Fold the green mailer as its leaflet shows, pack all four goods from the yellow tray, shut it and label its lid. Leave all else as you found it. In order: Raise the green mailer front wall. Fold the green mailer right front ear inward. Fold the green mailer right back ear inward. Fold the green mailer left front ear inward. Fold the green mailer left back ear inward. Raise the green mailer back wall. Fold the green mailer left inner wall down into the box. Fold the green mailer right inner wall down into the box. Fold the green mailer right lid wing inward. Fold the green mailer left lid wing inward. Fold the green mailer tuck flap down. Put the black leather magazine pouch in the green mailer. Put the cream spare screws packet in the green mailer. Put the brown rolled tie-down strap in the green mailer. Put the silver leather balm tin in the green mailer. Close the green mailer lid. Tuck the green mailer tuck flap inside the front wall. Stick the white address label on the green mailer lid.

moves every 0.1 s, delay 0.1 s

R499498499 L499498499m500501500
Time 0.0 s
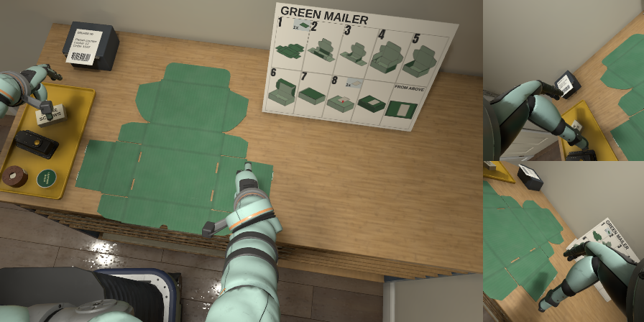C569 R505689303500600500498500600080t513490603i518589604m503589605e497593230 L399679356500600500501500400081t513510603i518411604m503411605e328649314

L494501498500508500500t500494501i500506501m500506500
L488505496500521500500t500489501i500511501m500512500
L481509495500532500500t500492501i500512501m500512500
L476512494499540500500t500495500i500504500m500505500
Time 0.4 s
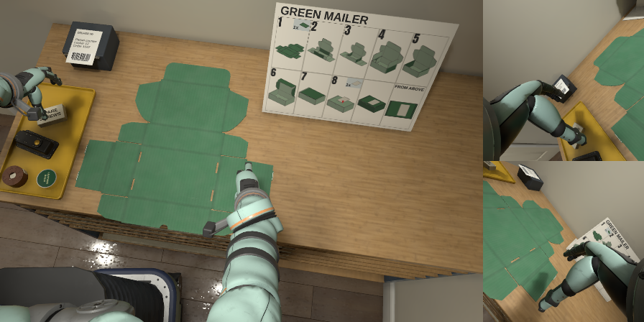C569 R505689303500600500498500600080t513490603i518589604m503589605e497593230 L394683355499600500465499406066t513501605i518423606m503422605e318656312

L475513494499544500500t500497500
L476513494499544500500t500488501i500506501m500503500
L476513494499544500500t500498500i500502500m500502500e480523488
L476513494499545500500t500491500i500506500m500504500e488520490
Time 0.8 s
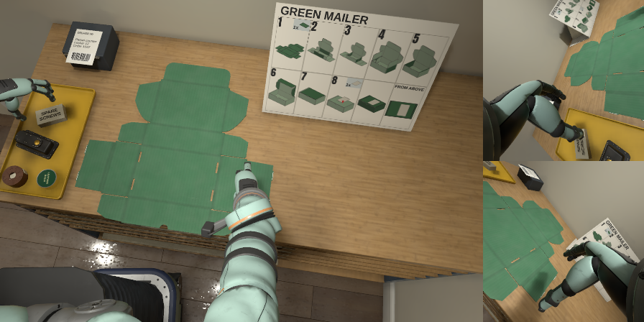C569 R505689303500600500498500600080t513490603i518589604m503589605e497593230 L384688353498600500418498442057t513494605i518426606m503424605e305667306

L477512495499541500500t501480498i500512499m500508499e494513494
L480510495499535500500t500498500i500500499m500501500e500508498
L487506496499524500500t500509499i500494499m500497500
L495501498500510500500t499514500i500492500
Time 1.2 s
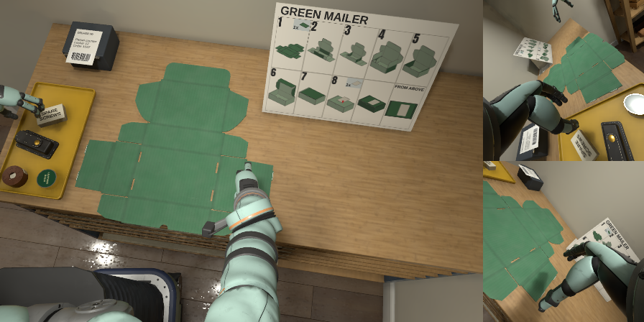C569 R505689303500600500498500600080t513490603i518589604m503589605e497593230 L376693352498600500400498491049t513489605i518428605m503427605e304671305

Li500496500m500498500
L499499498
Lt500501500
R499499499
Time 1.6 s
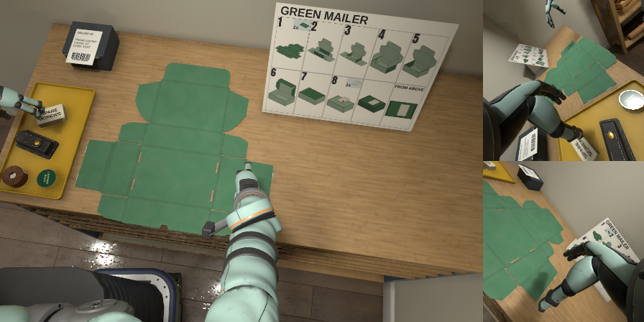C569 R505689303500600500498500600080t513490603i518589604m503589605e497593230 L376693351498600500400498492060t512497605i518424605m503424605e304671305

R497501503502500500500
R494504508504499501500
R491508513506499502500
R489511519508500502500
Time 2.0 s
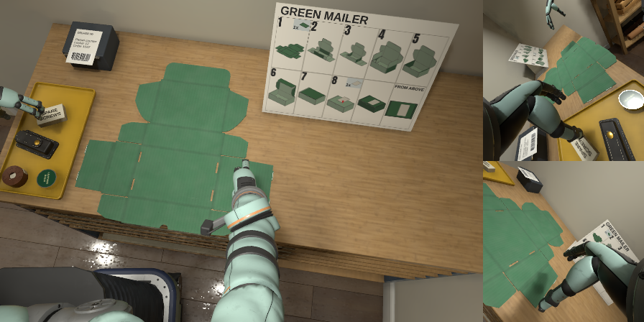C569 R503691307499600505498495600080t513490603i518589604m503589605e502597230 L376693351498600500400498492060t512497605i518424605m503424605e304671305

R484514524509500503500
R478516528510500504500e531537514
R472517530510500504500e533545516
R466518531509501503500e531552521
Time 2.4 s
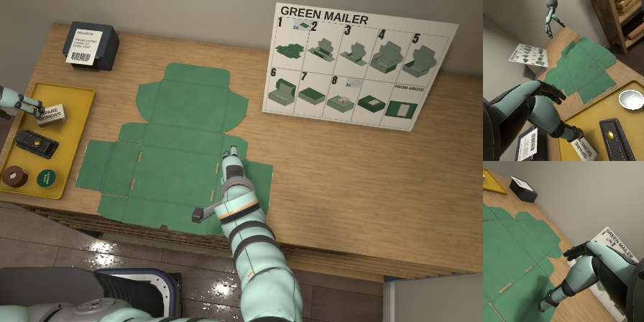C569 R494699320493598519498481598080t513490603i518589604m503590605e514612236 L376693351498600500400498492060t512497605i518424605m503424605e304671305

R460518531508501503500
R453517529507501504500
R445515525505501503500
R439513520502499502500e503567542 Le501500500
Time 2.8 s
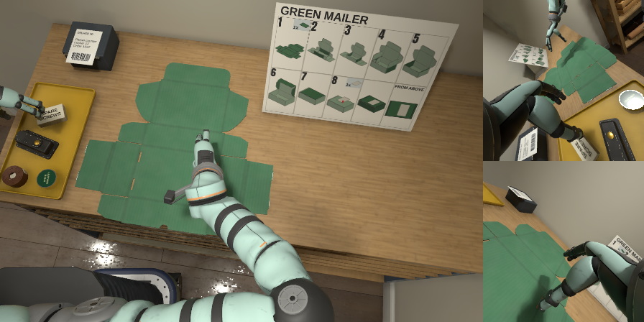C569 R471708335488595528501472596080t513490603i518589604m503590605e523639249 L376693351498600500400498492060t512497605i518424605m503424605e303671305

R434510515500497501500e492565545
R430506509498494500500e482562546
R429502501497492499500e473557545
R430498495497491498500e466552543
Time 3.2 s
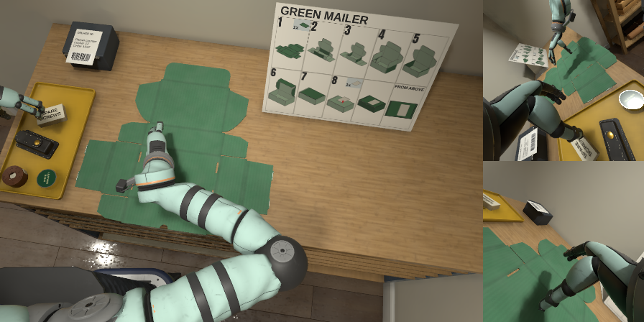C569 R440711338487596523492476597080t513490603i518589604m503590605e517666269 L376693351498600500400498492060t512497605i518424605m503424605e304671304

R433493490497489497500e461545539
R438489487497487496500e458537535
R445487484498487495500e458530530
R453487483499487495500e460524524
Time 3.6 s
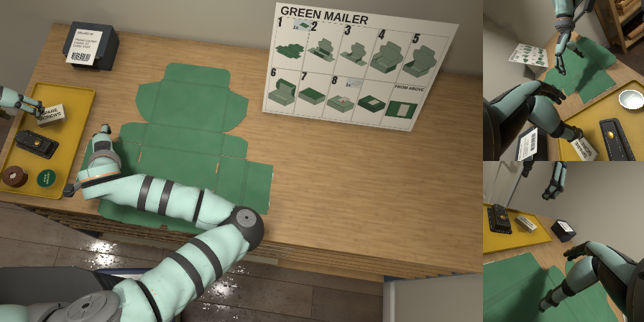C569 R417708333489598517475481595080t513490603i518589604m503590605e499683285 L376693351498600500400498492060t512497605i518424605m503424605e303671304

R461487484500488496500e464518519
R469488486500490497500e470513514
R478490489500493497500e477509510
R486492492501495498500e485505506
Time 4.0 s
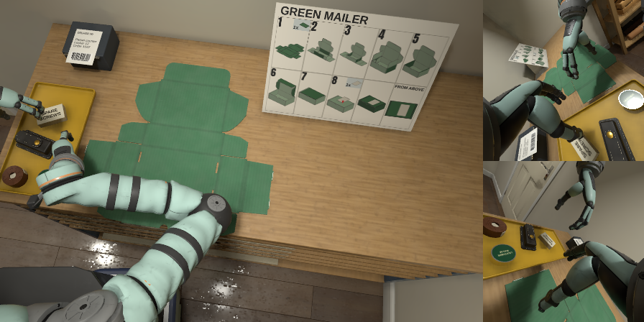C569 R402703327493598516459483590080t513490603i518589604m503590605e485690292 L376693351498600500400498492060t512497605i518424605m503424605e303671304

hold
R499498498
hold
hold
hold
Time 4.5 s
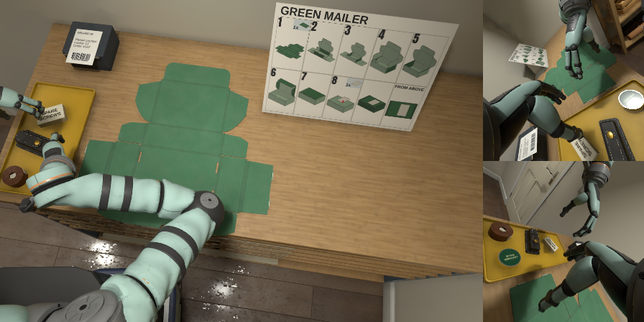C569 R401703327492598516458482589080t513490603i518589604m503590605e483690293 L376693351498600500400498492060t512497605i518424605m503424605e303671304

hold
R500498499
R500497498
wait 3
B499497499
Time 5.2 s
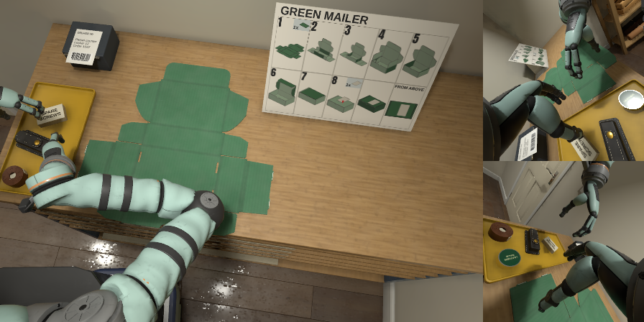C569 R401702327492598516458482589080t513490603i518589604m503590605e483690293 L376693351498600500400498492060t512497605i518424605m503424605e303671304

B497488495
B494476490
B491464486
B488454482
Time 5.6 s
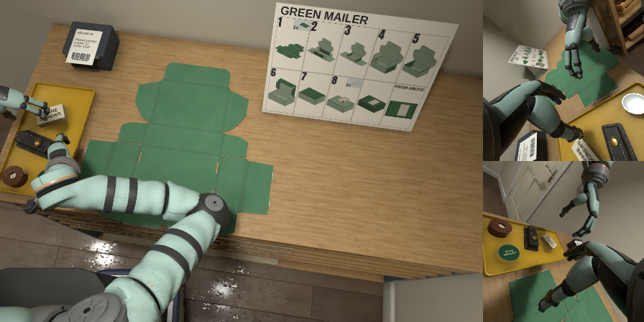C569 R412702324494598516460483590080t513490603i518589604m503590605e496690287 L388693350499600500400499495060t512497605i518424605m503424605e316671305

L506497498500500501500 B486446479
B485443477
B485442477
B486444478
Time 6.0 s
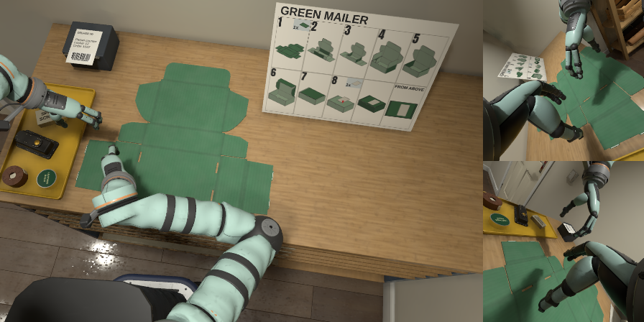C569 R442702316494598517466482592080t513490603i518589604m503590605e524690274 L419693343497600500400497501060t512497605i518424605m503424605e346671303

B487449480
L498499499 B489457482
B492467486
B495478492
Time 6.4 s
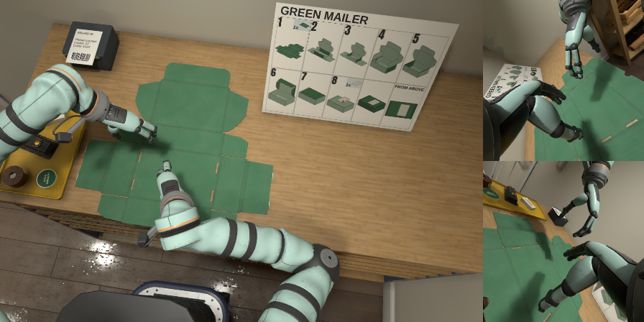C569 R469702308494598517471482594080t513490603i518589604m503590605e546690262 L448693336497600501400497507060t512497605i518424605m503424605e370671300

hold
hold
hold
hold
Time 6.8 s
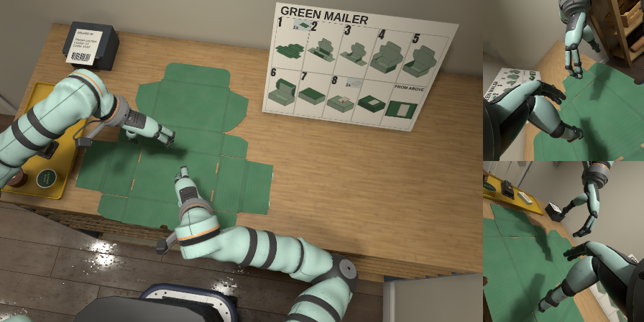C569 R472702307495598517472483594080t513490603i518589604m503590605e548690261 L451693335498600500400498508060t512497605i518424605m503424605e373671300

hold
hold
hold
hold
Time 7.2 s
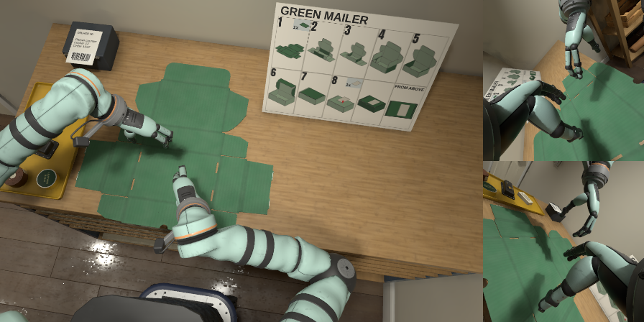C569 R473702306495598517472482594080t513490603i518589604m503590605e549690260 L452693335498600500400498508060t512497605i518424605m503424605e373671300

hold
Rm500499500
Ri498500500m500487500
Ri497500500m500460488
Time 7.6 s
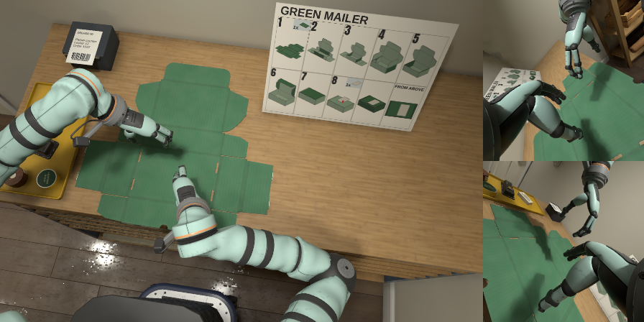C569 R472702307495598517472482594080t513490603i517589604m503586605e549690260 L451693335498600500400498508060t512497605i518424605m503424605e373671300

Ri496500500m501454471
Ri497500500m502465461
Rm502484469
Ri499500500m501495484
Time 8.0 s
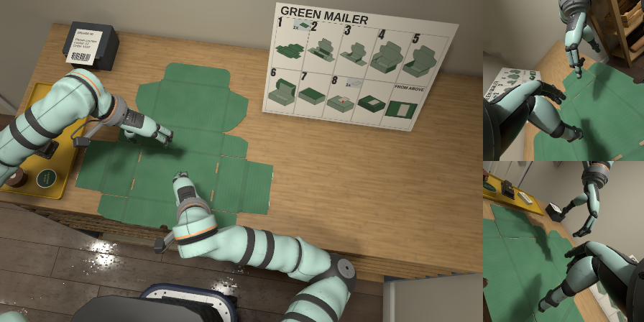C569 R472702307495598517472482594061t513490603i513589604m505538568e549690260 L452693335498600500400498508060t512497605i518424605m503424605e373671300

hold
hold
R491508492501505500500t500505501i500495501 L499513498
R482519485501511500500t500509500i500489498 L499528497
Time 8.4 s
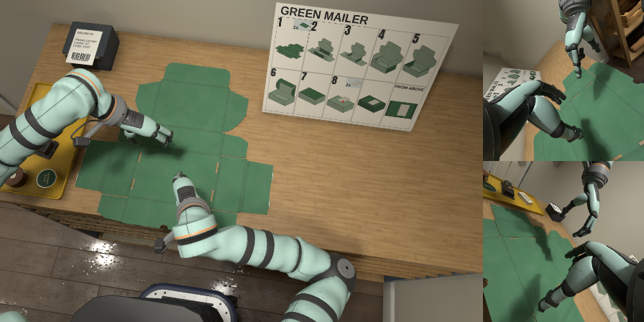C569 R471704305496598518475482595059t513491604i513587604m505536563e547692261 L452696335498600500400498508060t512497605i518424605m503424605e373673299

R476526481501515500500t500511495i500489495 L498538497
R474530480502516500500t500513489i500488488 L498544498
R478535483502513500500t500512487i500490488 L498546498500500500500
R485539487501509500500t500510491i500492492e484518488 L499545498
